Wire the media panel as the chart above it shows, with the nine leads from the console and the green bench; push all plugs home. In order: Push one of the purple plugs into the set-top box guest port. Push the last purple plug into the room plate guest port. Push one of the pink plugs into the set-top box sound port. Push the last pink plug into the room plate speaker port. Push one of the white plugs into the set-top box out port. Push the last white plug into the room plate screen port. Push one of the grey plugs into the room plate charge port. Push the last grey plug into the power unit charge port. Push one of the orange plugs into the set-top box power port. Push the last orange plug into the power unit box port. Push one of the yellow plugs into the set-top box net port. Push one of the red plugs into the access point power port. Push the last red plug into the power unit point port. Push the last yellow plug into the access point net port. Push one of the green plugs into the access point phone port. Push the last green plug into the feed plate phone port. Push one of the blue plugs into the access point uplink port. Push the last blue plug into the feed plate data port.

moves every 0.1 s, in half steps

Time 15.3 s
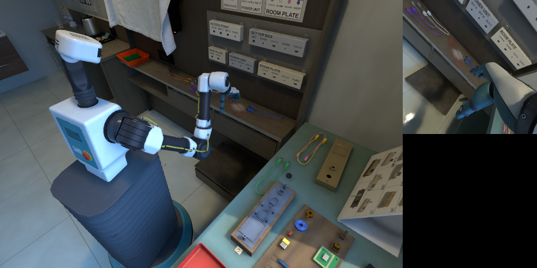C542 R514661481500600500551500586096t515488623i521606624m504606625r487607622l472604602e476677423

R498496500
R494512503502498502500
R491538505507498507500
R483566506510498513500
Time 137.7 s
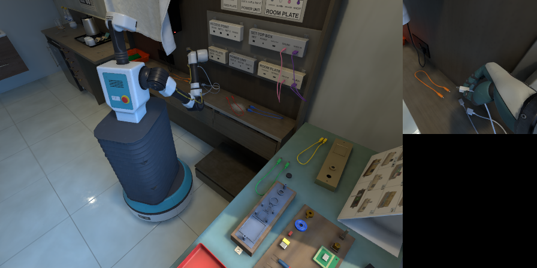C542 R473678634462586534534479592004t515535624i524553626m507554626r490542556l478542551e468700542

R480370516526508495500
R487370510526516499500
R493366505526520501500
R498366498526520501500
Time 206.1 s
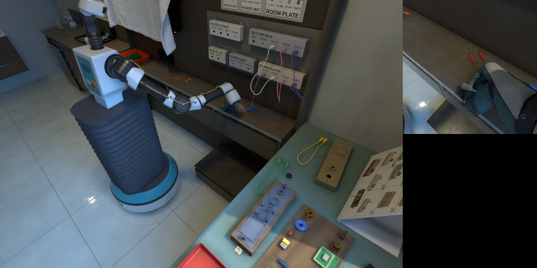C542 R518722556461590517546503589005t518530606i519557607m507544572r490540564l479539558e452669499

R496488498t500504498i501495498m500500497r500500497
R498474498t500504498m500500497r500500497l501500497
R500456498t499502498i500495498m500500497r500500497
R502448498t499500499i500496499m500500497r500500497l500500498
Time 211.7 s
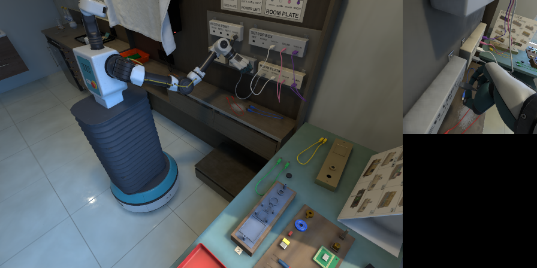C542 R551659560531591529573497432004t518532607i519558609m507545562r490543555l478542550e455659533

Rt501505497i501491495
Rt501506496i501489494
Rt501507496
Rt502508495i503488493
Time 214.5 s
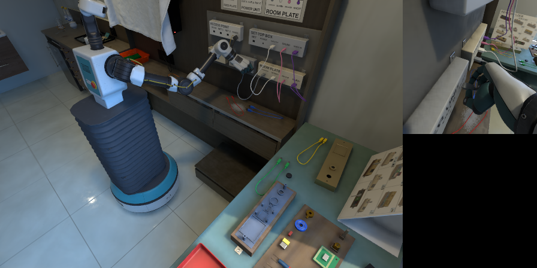C542 R552659562535588533572497431004t518533606i519559609m507545562r490543556l478542551e455660533

hold
R501496506504498498500
R498496504506498497500
R498494504504500496500
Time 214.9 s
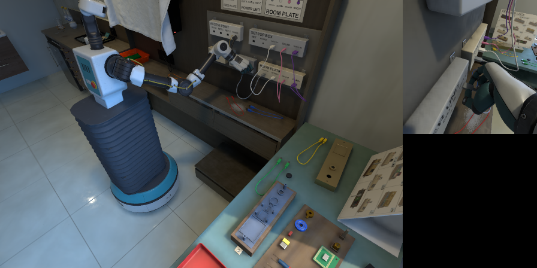C542 R552659562536586535573497431004t519532607i519558609m507545562r490543556l478542551e455661532

R498494504504500496500
R498494504504500496500
hold
R498494502504500498500
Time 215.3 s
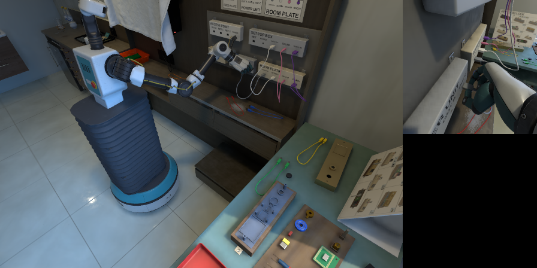C542 R552659562538585536572497431004t519532607i519558609m507545562r490543556l478542551e454662531

R498494502504500496500
R498494502504500496500
R498494502504500496500
hold
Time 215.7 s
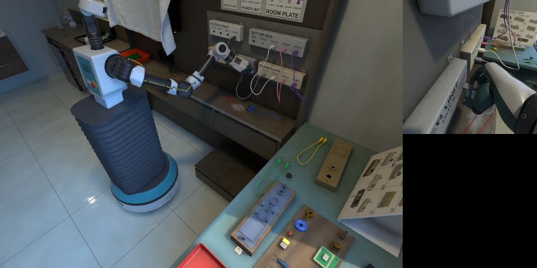C542 R552659562541583538572496431004t519532607i519558609m507545562r490543556l478542551e454663529

R496494502504500498500
hold
hold
hold
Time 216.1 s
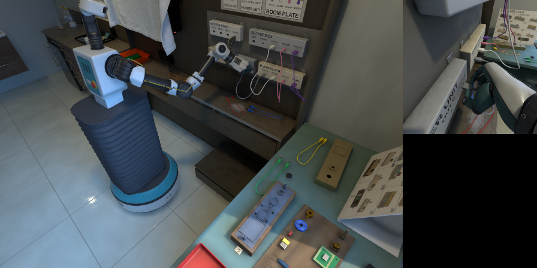C542 R552659562541582539572497431004t520532607i519558609m507545562r490543556l478542551e454664528

Rt501512494i503484490m500500501
R498494502t502518490i504479485
R501494506t502519489
R505494507
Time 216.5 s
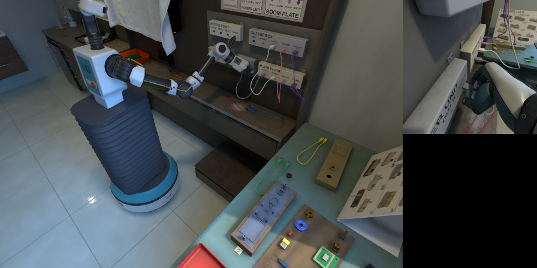C542 R552659562541582539572497431004t519532607i518558609m507545563r490543556l478542551e454664529

R508496513
R510496515
hold
Rt502519488m500500499
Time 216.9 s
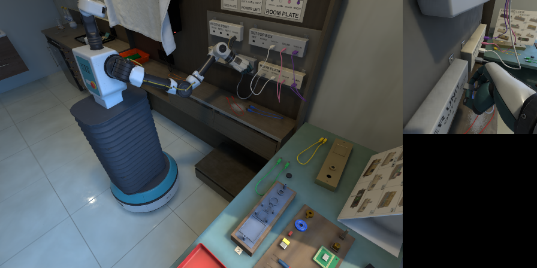C542 R553659563541582539572497430004t518532607i518558609m507545563r490543556l478542551e454663530

R505496511
hold
hold
R501496506t502510495i503488494
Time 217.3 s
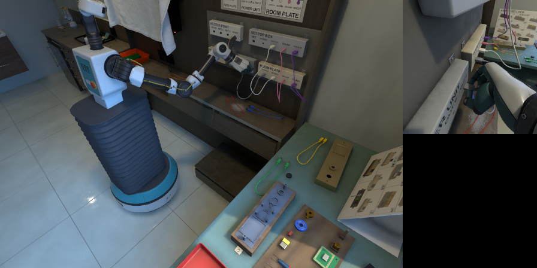C542 R553659563541582539572497430004t517533606i518558609m507545562r490543556l478542551e454663530

R498496500500500500500t501500500i500499500
R498496500t500497500i499502499
R496494500t500495501i498504499
R490486497t499489500i498512499m500499503r500499502l500499501
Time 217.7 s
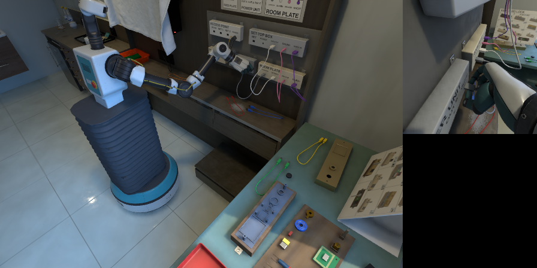C542 R553659563541582539572497430008t517530607i518561609m507545562r490543556l478542551e454663530

R481476494t499492500i498512499m500499506r500497503l500500503
R464470502t500497499i499507499r500498506l500499503
R450470518i500500499m499500506r500499504l501498506
R432474538m499500506
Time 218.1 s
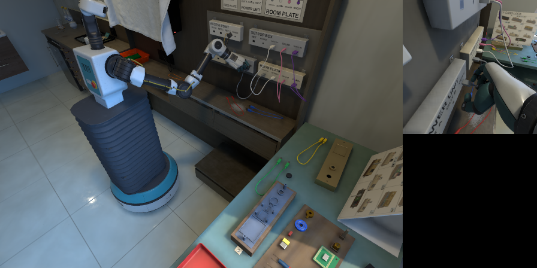C542 R546654565542582539572497430018t517524606i517570608m506544570r490540561l479540556e453664530

R423478551498500500500t500501500r500500502l500500503
R423480549496500498500m500500503r500500502l500500502
R429478532491502495500r500500502
R445472490479504488500r500500502
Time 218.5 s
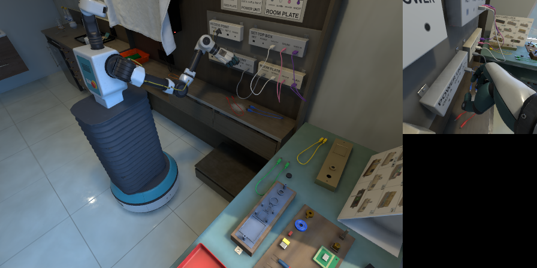C542 R531650573544583535571492430017t517525606i517570608m506544574r490540564l478539559e445668540

R462466450468506482500r500500502
R474466414457508475500r500500502
R478466396448512472500
R476474394447516474500
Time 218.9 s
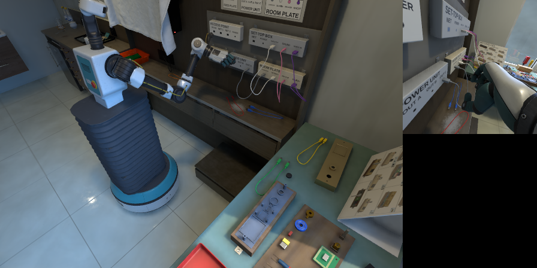C542 R527644556558581510563463432017t517525606i517570608m506544574r490540566l478539559e442674534

R470482397445516474500
R467492403445518476500
R467500409445518478500
R470510415443518480500
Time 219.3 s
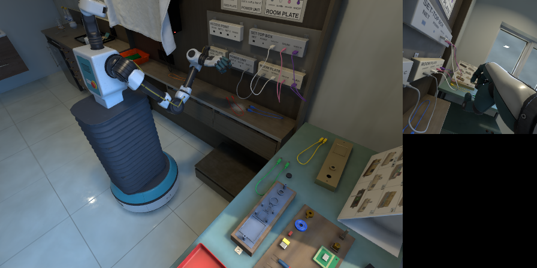C542 R521642532570564468545426450017t517525606i517570608m506544574r490540566l479539559e439682516

R475518420443518480500
R479526426444518482500
R486532431444516484500
R492538432442516484500
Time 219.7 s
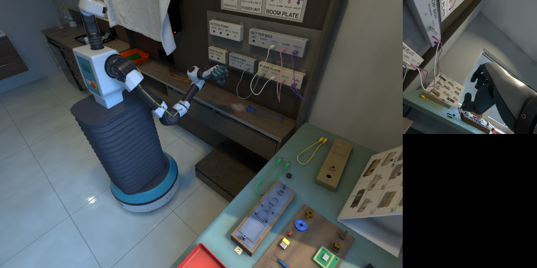C542 R518648516571536439530407480017t517525606i517570608m506544574r490540566l479539559e435684492

R498540430442516484500
R502540427442518486500
R506536425442518486500
R507530423442516484500
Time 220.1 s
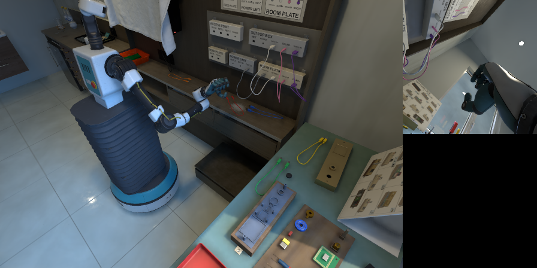C542 R518655500565499424520404518017t517525606i517570608m506544574r490540566l479539559e432678472

R509522424446516484500
R508514433452514487500
R508506445460512488500
R503500470477506493500
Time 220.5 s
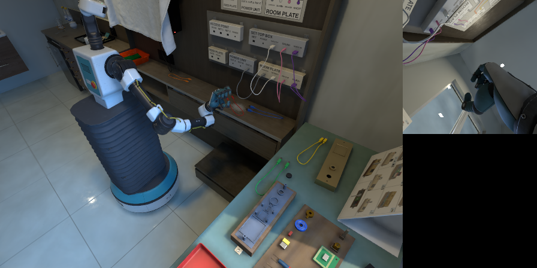C542 R520657487556469424514412546017t517525606i517570608m506544574r490540566l479539559e434669462

hold
hold
hold
hold
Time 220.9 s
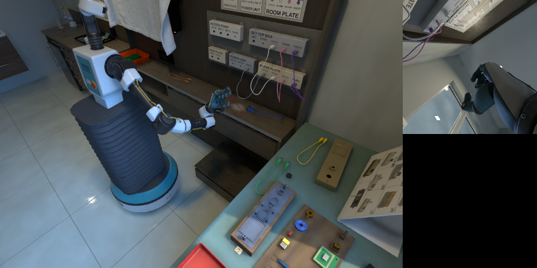C542 R520657487556467424513413547017t517525606i517570608m506544574r490540566l479539559e434668461

hold
hold
R500498502
hold
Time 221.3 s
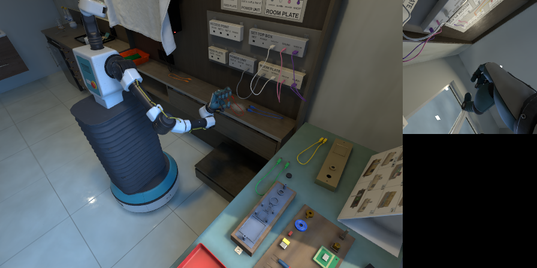C542 R520657487556468424513413547017t517525606i517570608m506544574r490540566l479539559e434668461

hold
hold
hold
B501505501
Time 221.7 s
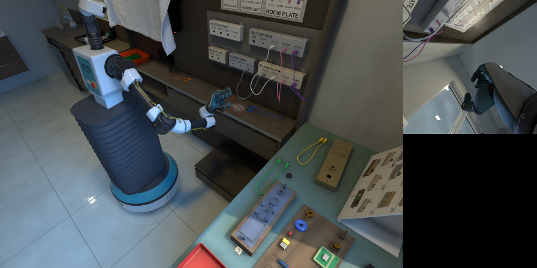C542 R520657487556468424513413547017t517525606i517570608m506544574r490540566l479539559e434668461

B502513504
B504523507
B506532510
B507541512
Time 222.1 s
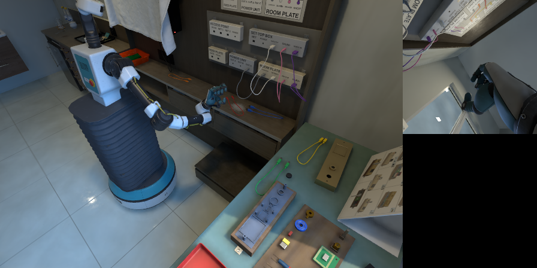C542 R514657500558468425512413547017t517525606i517570608m506544574r490540566l479539559e429668470

B508549514
B509555516
B510560518
B511564519
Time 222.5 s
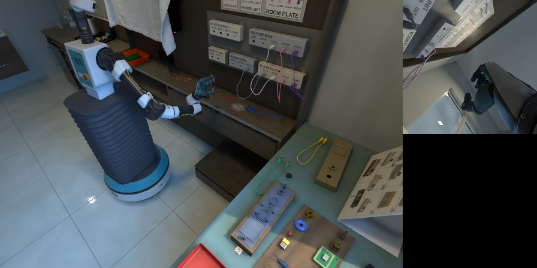C542 R499657527561468428510413548017t517525606i517570608m506544574r490540566l479539559e416668492

B511566520
B511567520
B511567520
B511566520
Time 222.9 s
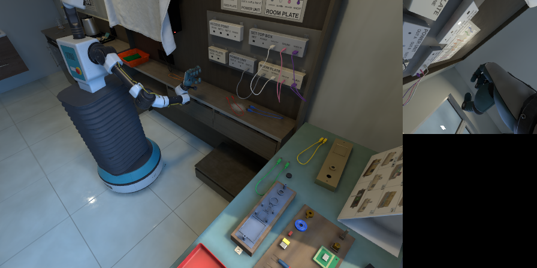C542 R479657559566468432507413548017t517525606i517570608m506544574r490540566l479539559e399668519

B510562519
B510559517
B509552515
B508546514
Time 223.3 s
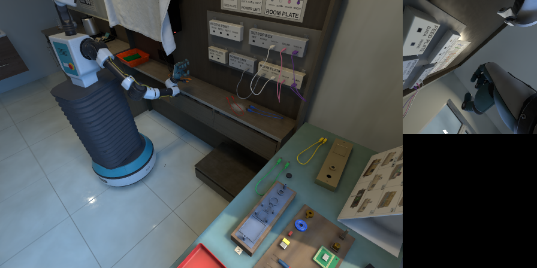C542 R463657583569467435505413549017t517525606i517570608m506544574r490540566l479539559e382668541

B506538512
B505529509
B503520506
B502511503
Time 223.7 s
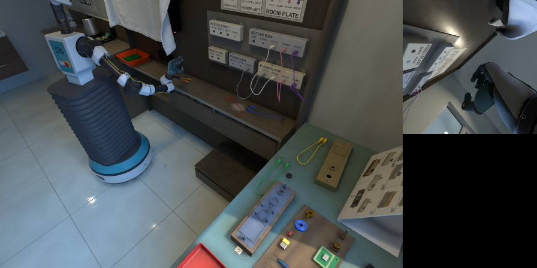C542 R452657597571468437503413549017t517525606i517570608m506544574r490540566l479539559e373668553

hold
hold
hold
hold
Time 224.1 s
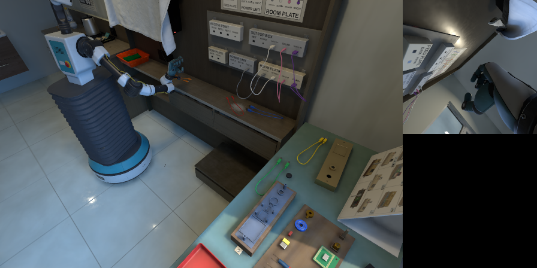C542 R452657597571468437503413549017t517525606i517570608m506544574r490540566l479539559e373668553

hold
R504512504504502514500
R515532504505502530500
R517550512507500545500
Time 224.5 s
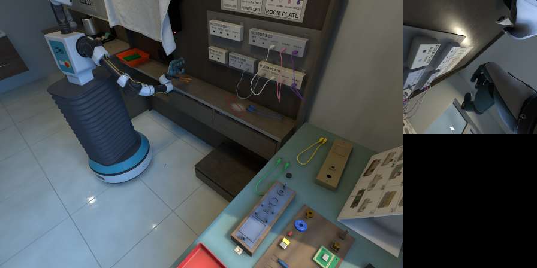C542 R454662597574479436516413546017t517525606i517570608m506544574r490540566l479539559e372670554

R517562522504496554500
R508568537496490555500
R498572553490484553500
R487570564484480552500
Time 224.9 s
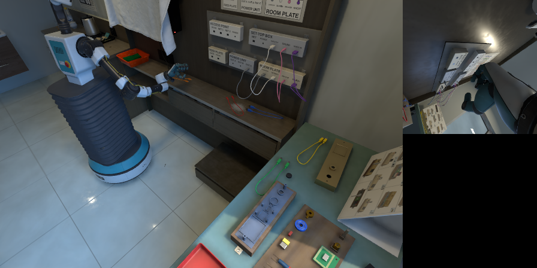C542 R456678606581507441544426552017t517525606i517570608m506544574r490540566l479539559e367674554

R480568571477478549500
R478566575471478548500
R478564575469480548500
R484562574471484550500
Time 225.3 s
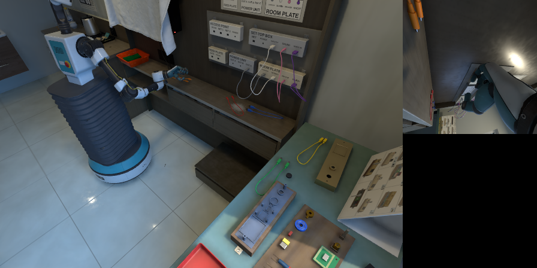C542 R452693621583525449556456570017t517525606i517570608m506544574r490540566l479539559e361681558

R486560574476488551500
R487558576482488554500
R485556582486484556500
R480550591492478553500
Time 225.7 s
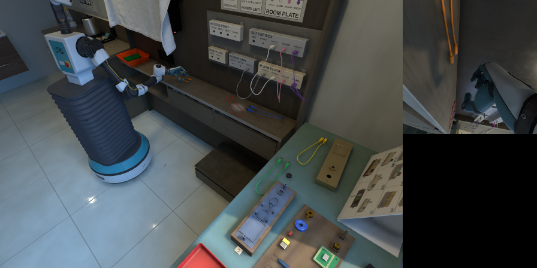C542 R450705636575545451560485578017t517525606i517570608m506544574r490540566l479539559e356690574

R474544594496476549500
R472534586499476542500
R474522571502478534500
R483510542502486518500
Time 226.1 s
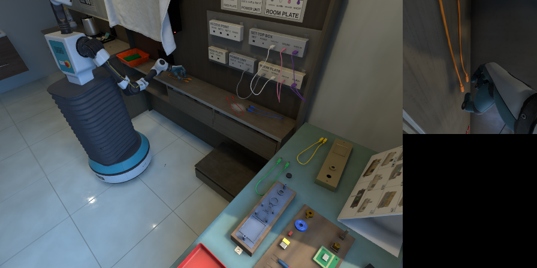C542 R444714655564567463547504588017t517525606i517570608m506544574r490540566l479539559e355692589

R492500515
hold
hold
hold
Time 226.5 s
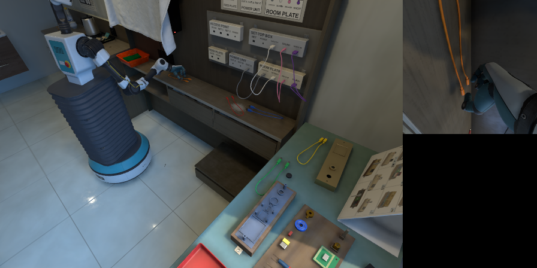C542 R444715656564567464546504589017t517525606i517570608m506544574r490540566l479539559e355692590

hold
R506506495500500502500t501503500i501496500
R513516490500502502500t501505499i501495499m500500499r500500499
R519524488t500503500i500497500m500500501r499500500
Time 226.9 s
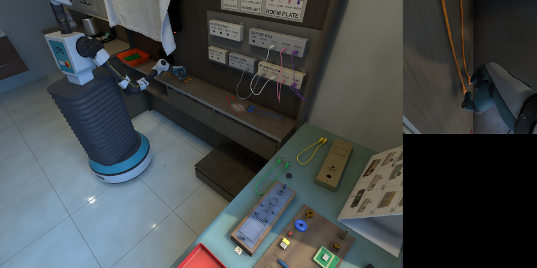C542 R445717655563568463547504588013t517527606i518567607m506544574r490540566l479539559e356692590

R520524486t500506498i500494498m500500499r500500499l500500499
R517518488t500500501i500500501m500500501r500500501l501500500
R511512491t501503499i501495499m500500499r500500499l501500499
Rt500497501i499502501m500500501r500500501l500500501
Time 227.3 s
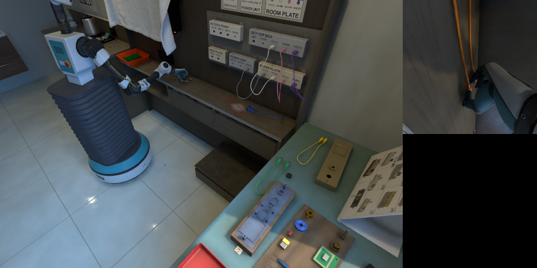C542 R449721653563568463547504588007t518531606i518563606m506543573r490540565l479539559e357691589

Ri499503501
hold
Ri499504502
Ri499504502
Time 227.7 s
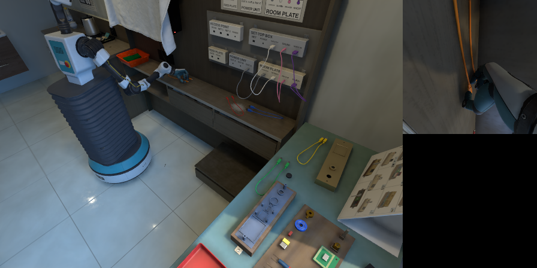C542 R449721653563568463547504588011t517528606i518564607m506543574r490540566l478539560e357691589

hold
Rt500505500i500497501
hold
Ri500496501
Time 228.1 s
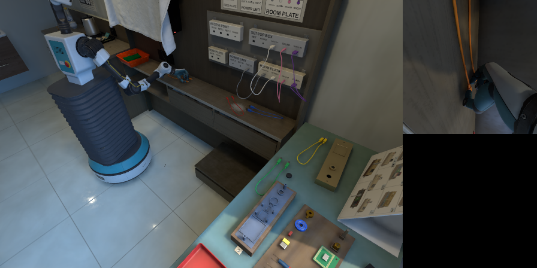C542 R449721653564568464547504588006t517532606i518563608m506543574r490540566l478539560e357691589

Rt500502500i500495500
hold
Rt500498500i500495500
Rt500496500i500495500
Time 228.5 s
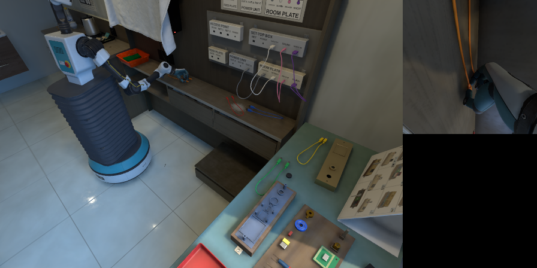C542 R449721653564568464547504588004t517533606i518560608m506543574r490540566l478539560e357691589

hold
Ri500495500
Ri500495500
hold
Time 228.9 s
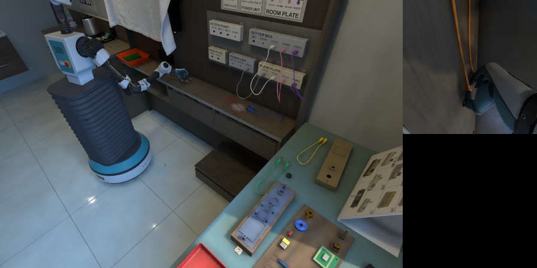C542 R449721653564568463547504588005t517530606i519556608m506543574r490540566l478539560e357691589

Ri500499500
Rt501503499i501498499m500500499r500500499l501500499
Rt501506498i501496497m500500497r500500497l501500497
Rt501507498i501494497
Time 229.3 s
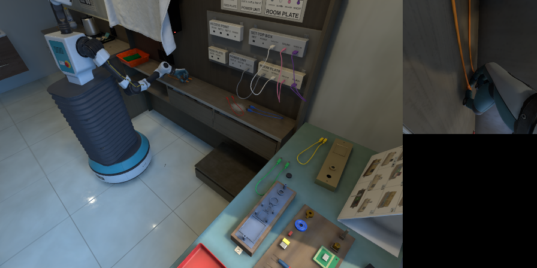C542 R449721653563568463547504588001t518533606i519554607m506543572r490540564l479539558e357691589

Rm500500497r500500497l501500497
R496498498m500500497r500500497l501500498
R498492498m500500497r500500497l500500498
R496478500t500504497i501493496m500500497r500500497l500500498
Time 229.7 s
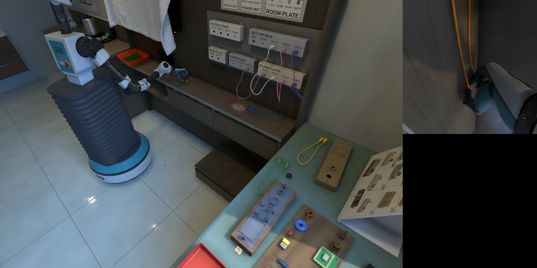C542 R449720652563568463547504588001t518533607i519555608m506544569r490540561l479539555e357691589

R492460503t500502498i501495498m500500497r500500497l500500498
R489450505t500500498i501496498m500500497r500501498l500501498
R489452505m500501498
R490466503m500501500r499502500l500501500
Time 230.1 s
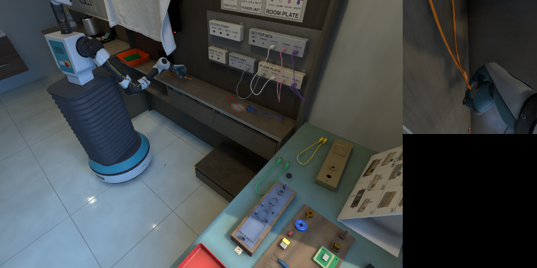C542 R448712654563568463547504588002t518532606i519554608m506544565r490540558l479540553e358690588

R494480501i500497499
hold
hold
hold
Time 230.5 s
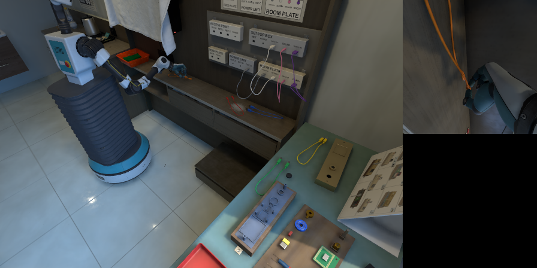C542 R447711654563568463547504588002t518532606i519554608m506545566r490542559l478541553e359690588

R495502489t500504498i501495497
R492506479t500506497i502493496m500500499r500501499l500500499
R489508473m500500498r500501498
R489506475l500501498
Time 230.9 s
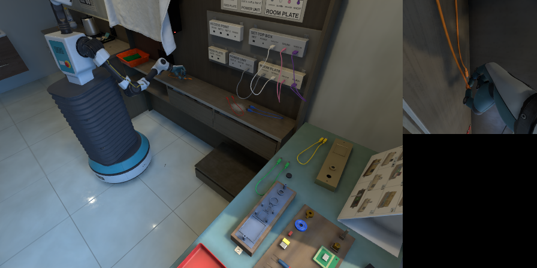C542 R446713650563568463547504588001t518534606i521555608m506545565r490542558l478541552e359690584

R492502485m500500498r500501498
hold
hold
hold
